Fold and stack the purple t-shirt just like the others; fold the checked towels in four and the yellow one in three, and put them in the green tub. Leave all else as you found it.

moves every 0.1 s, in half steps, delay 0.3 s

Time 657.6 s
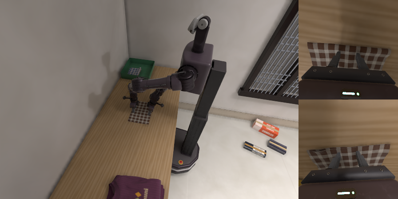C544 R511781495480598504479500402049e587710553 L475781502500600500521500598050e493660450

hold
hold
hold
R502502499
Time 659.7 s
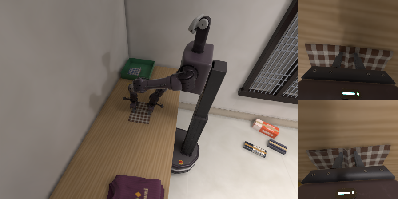C544 R511783495480598504479500402034e586710553 L475784502500600500521500598036e494662452

R504506502 L502504499
hold
R504508502500500500503
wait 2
R504508502502500499500
R504508502502500499497
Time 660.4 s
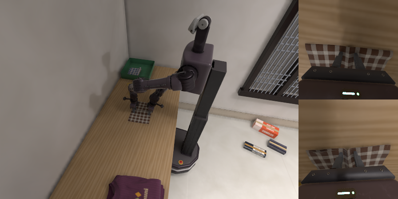C544 R511783495479598504479499402036e586710553 L475784502500600500521500598036e494662452

hold
hold
hold
hold
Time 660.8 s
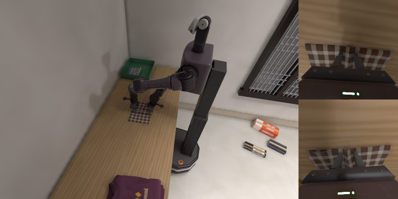C544 R511783495480598504479500402033e586710553 L475784502500600500521500598036e494662452

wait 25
L502506499
hold
L502504499
hold
hold
hold
R504506502500500500495 L502504499500500500493
hold
R504508502 L500504500
hold
L501506497500498500497
